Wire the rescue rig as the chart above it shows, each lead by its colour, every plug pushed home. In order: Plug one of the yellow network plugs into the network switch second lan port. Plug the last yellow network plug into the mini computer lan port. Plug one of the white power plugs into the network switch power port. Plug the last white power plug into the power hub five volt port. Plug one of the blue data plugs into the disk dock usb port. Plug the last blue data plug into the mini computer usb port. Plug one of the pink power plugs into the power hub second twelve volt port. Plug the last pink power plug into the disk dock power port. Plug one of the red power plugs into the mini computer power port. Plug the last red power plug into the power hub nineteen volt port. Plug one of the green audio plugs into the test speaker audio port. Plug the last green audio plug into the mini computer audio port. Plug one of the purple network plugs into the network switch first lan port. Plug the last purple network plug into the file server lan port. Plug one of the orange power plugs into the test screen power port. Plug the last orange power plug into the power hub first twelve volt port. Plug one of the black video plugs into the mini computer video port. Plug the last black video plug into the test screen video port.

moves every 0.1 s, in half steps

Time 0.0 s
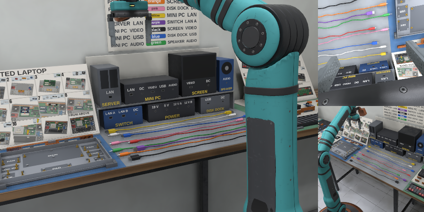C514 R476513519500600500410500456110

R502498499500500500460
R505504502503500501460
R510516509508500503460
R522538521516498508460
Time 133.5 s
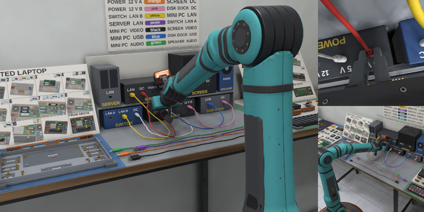C514 R494589590467555577408500461011

R497498508502502499500
R500498500500502500500
R499498498
R501498497500500500500
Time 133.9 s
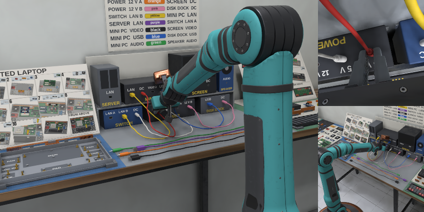C514 R494589590468555577408500461011

hold
hold
hold
R500498500500500500510
hold
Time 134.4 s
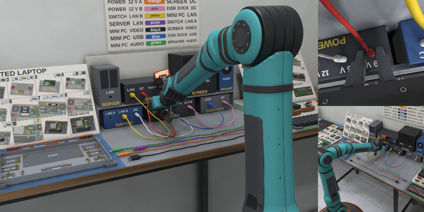C514 R494589590468555577408500461021

hold
R501498497
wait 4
R501496497
hold
R500496496
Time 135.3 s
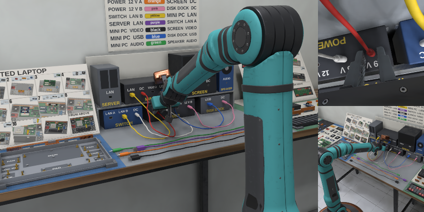C514 R494589590468555577408500461021

hold
hold
hold
R504488490
R509474479
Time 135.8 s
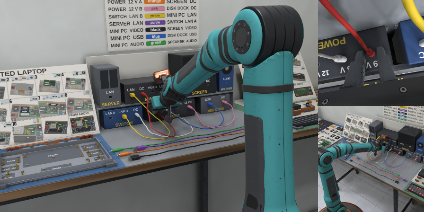C514 R494589590468555577408500461021

R518448458
R523430441
R530412425
R534408419500500500486
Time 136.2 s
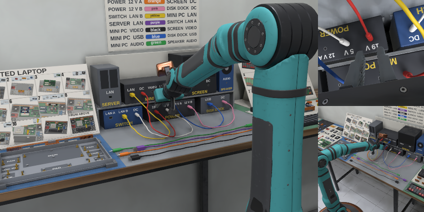C514 R498578581468555577408500461021

R542410418499506498500
R550420421497512499500
R563450438497524499500
R573484457497536499500
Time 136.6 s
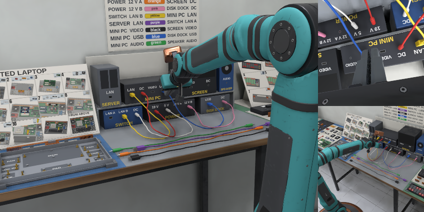C514 R506564567473556578406500467003

R578512475497542499500
R577520482497546499500
R578520485498546501500
R579520487499546498500
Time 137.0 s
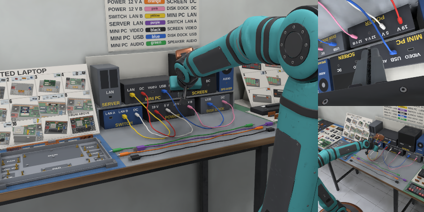C514 R520567563494557582400500493003

R582520488497546499500
R581522491497546499500
R582520495498546501500
R584520498497546499500
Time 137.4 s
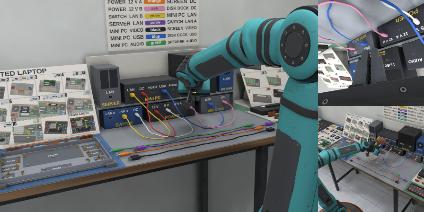C514 R534571562517558579402500521003

R584518500497546499500
R584518500496546500500
R584516500496546502500
R584518500496546502500
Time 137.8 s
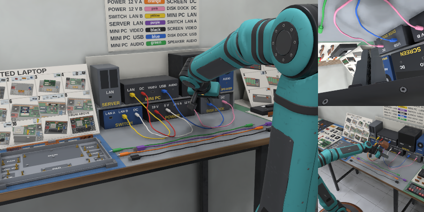C514 R549574562537560571412500547003

R585518502498546501500
R585518502498546501500
R585518502498546501500
R584518500496546502500
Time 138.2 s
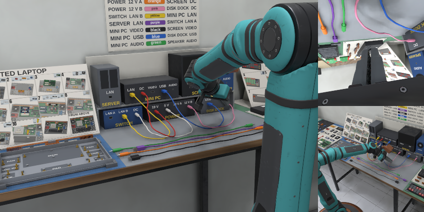C514 R565577563555561557428499570003

R584518500496544502500
R582524499496544502500
R571544499498540501500
R556564499498534501500
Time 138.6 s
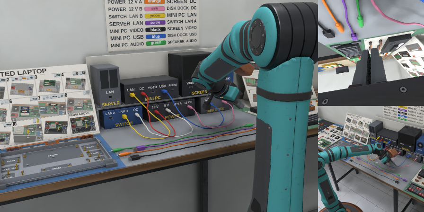C514 R579582563567562540449499586003

R534566499498522501500
R515552500498512501517
R504528498
hold
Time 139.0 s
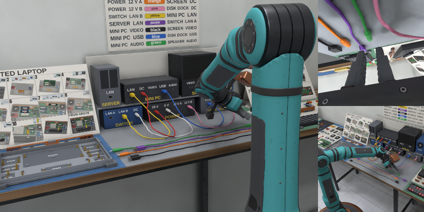C514 R583592564570563533458500591020

hold
hold
hold
R502504499502502495500
R504512500504504490500
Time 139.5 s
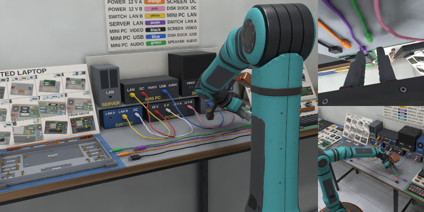C514 R583592564571563532458500591020

R508522503505504487500
R509528505505504487500
R510528504
R510526503
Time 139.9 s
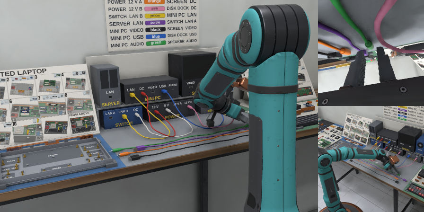C514 R585597565576556533461500592020

R506516500
hold
hold
R499498498502500499480
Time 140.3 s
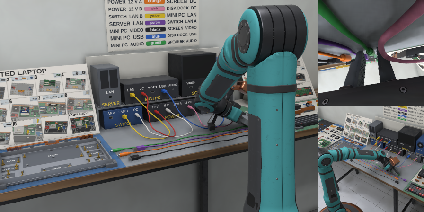C514 R586600565576556533461500592020

hold
hold
hold
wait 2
R499482498500496500500
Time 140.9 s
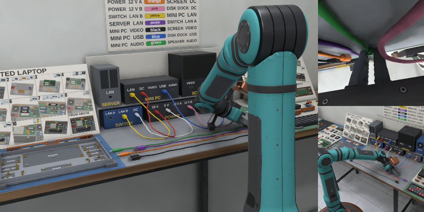C514 R586600565576555533461500592010

R499464498500490500500
R500432500500480500500
R500412504500470500500
R500414517500462500500
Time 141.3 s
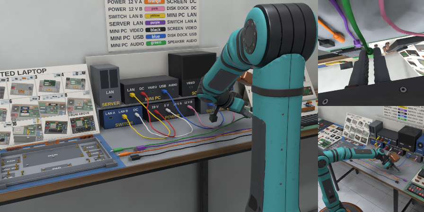C514 R586588566571556542449500586010

R501430528502456499500
R501452539502454499500
R502462542502452499500
R501470545500452500500
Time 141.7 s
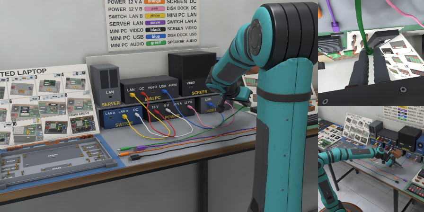C514 R586580573557556560427501568010

R501470545500452500500
R501472545501452502500
R501472545503454501500
R502474542503458501500
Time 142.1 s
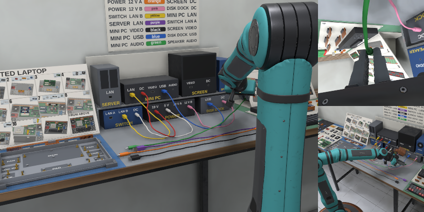C514 R586575581537556574411501545010

R501474539503460501500
R500476532500464500500
R501478530500468500500
R501480528502470499500
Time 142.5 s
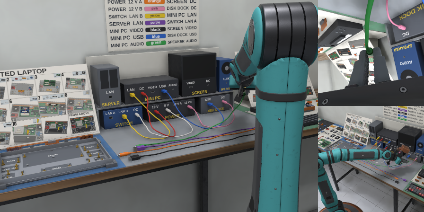C514 R586571587520556580403500525010

R502482525502472499500
R502480525502472499500
R500480526500470500500
R499480529500468500500
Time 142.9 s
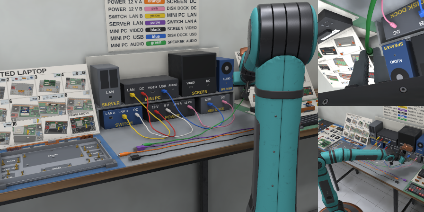C514 R587569593506556583400500507010

R498476533500464500500
R498472538500458500500
R498470544503454501500
R497470546503452501500
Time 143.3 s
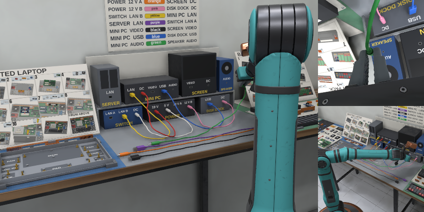C514 R586564601482556581402500478010

R490482560503458501500
R483494574500464500500
R475508581500476500500
R472516579500486500500
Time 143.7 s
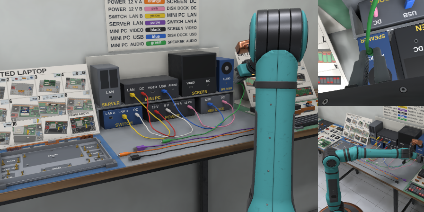C514 R583564613469556577407500462010

R473518561
R478516546
R488508524
hold
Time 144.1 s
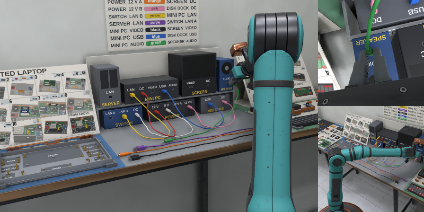C514 R580567621468556576408500461010

R498498501
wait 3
R498496496
hold
hold
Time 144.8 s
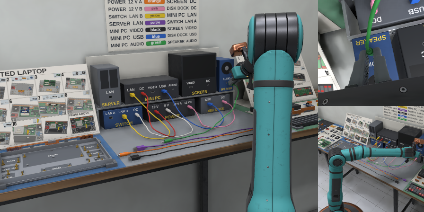C514 R580567621468556576408500461010

R498496496
R497496499
R496496502
R496496506
R495496509
R494496511
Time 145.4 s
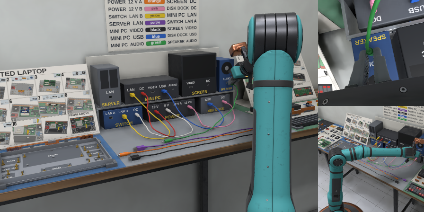C514 R579567623468556576408500461010

R492496512
R492496512
R492496512
R491496515503500501500
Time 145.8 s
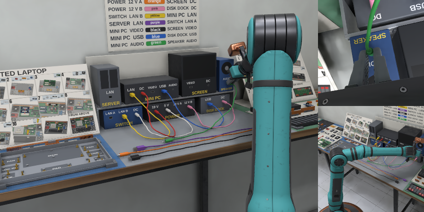C514 R578567625468556576408500461010

R492496516
R492496516505500502500
hold
hold
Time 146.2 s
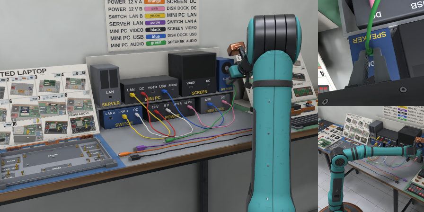C514 R578567626468556576408500461010

hold
hold
R493496509
R493496509505498502500
hold
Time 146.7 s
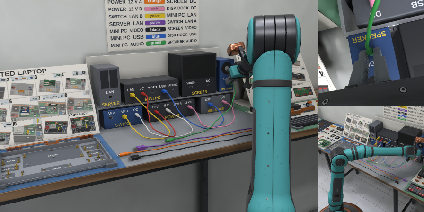C514 R578567626468555577408500461010

hold
R496496502503500501500
R500496494500500500500
R501496491
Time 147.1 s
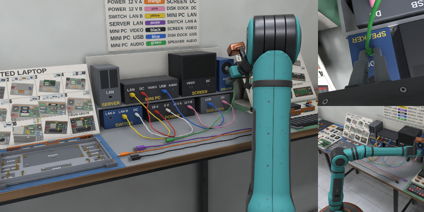C514 R578567626468555577408500461010

hold
hold
R494496502
R492496512503500501500
R491496515
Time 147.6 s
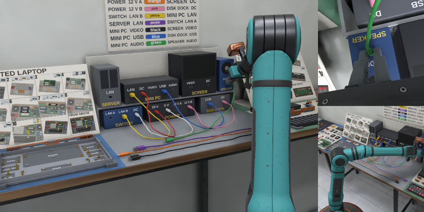C514 R578567626468555577408500461010

R492496512
R497496503503500501500
R500496494500500500500
R501496493
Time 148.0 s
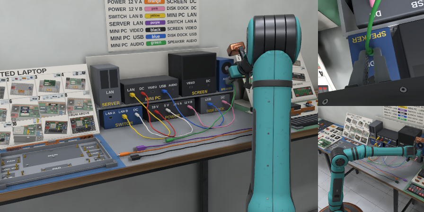C514 R578567626468555577408500461010

hold
hold
R498496494500500500510
hold
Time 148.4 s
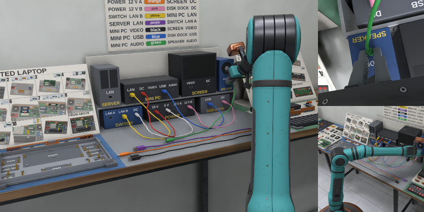C514 R577567626468555577408500461020

hold
hold
R501498497
hold
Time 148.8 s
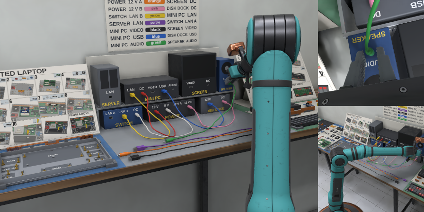C514 R578567626468556577408500461020

hold
hold
R503488486
R509478470500498500486
R516460439500496500500
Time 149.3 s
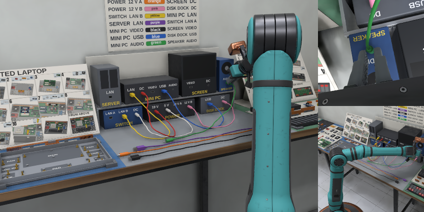C514 R579565623468556577408500461003

R515452414500490500500
R495464396500478500500
R472484395497466499500
R453506400497456499500
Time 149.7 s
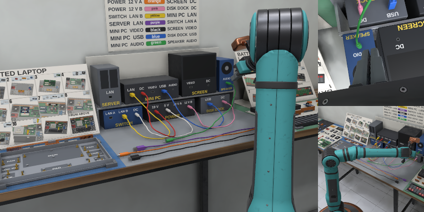C514 R578560606457556571415500448002

R445516408497454499500
R441520409497452499500
R440520410497452499500
R436520412497450499500
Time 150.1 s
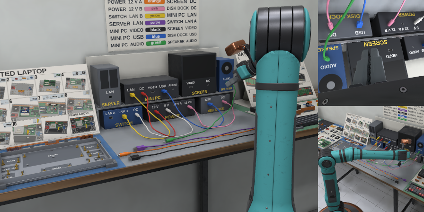C514 R568564590440557556433501426002

R432520413497450499500
R429522417497450497500
R426522418497452497500
R423522421497452499500
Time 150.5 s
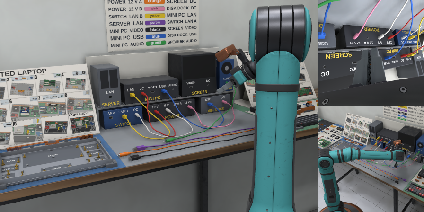C514 R556568575427559535457501410002

R421520422497452499500
R419520423497450499500
R419520423499452498500
R419522423499452498500
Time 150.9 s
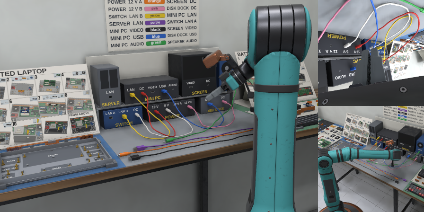C514 R542572562421560513485501401002

R419522423499452498500
R419522423498450496500
R420522425498450496500
R422522424499450498500
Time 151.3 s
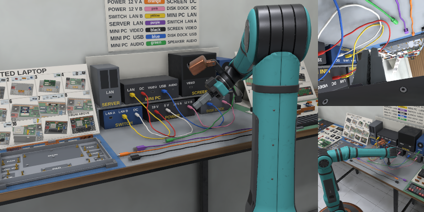C514 R528576548422562489514501401002

R422522424499452498500
R421522422499452498500
R422524424499452498500
R430542434499456498500
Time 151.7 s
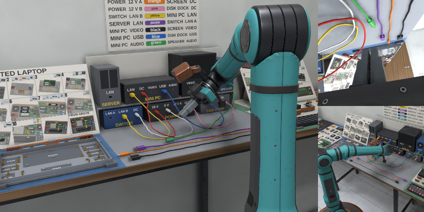C514 R515581535429563467542500409002

R443560445499462498500
R464564465500476500500
R484552481500486500518
R495530493
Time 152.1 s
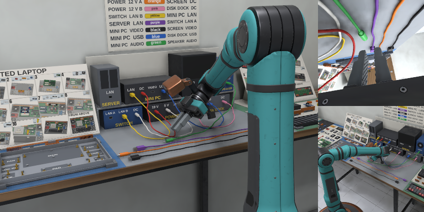C514 R509591529435563457555500416020

hold
hold
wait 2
R504498505499500503500
R507500512496500506500
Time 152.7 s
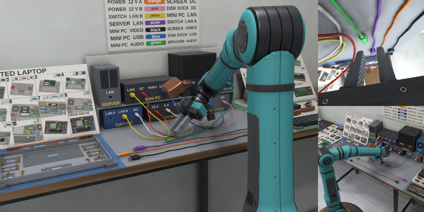C514 R509592529435563457555500417020

R509508522494500511500
R508518525492500512500
R502528514493498509500
R491532499
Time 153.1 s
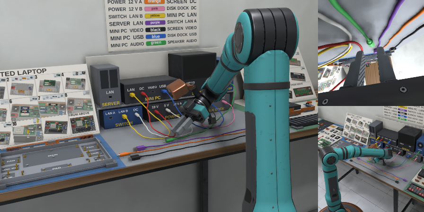C514 R510595533431556454555500417020

R479526487
R475514482
R475506482
R479502485
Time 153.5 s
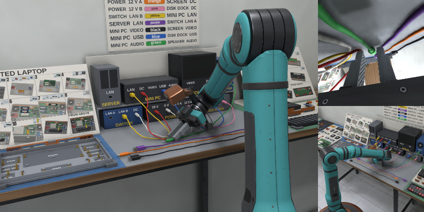C514 R506599531431556453556500417020

R485502489
hold
hold
R498500496500500500480
